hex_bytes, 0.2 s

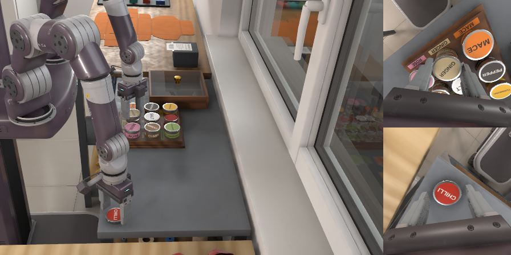R -155 869 880, 0 100 1, -77 -1 64, 70. L -156 815 1318, 0 100 0, 64 0 77, 54. Base. Camera 893, 3 55 83, 100 -6 0

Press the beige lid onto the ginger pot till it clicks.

8067FF8668008008004097FF80288F800800800872800800800
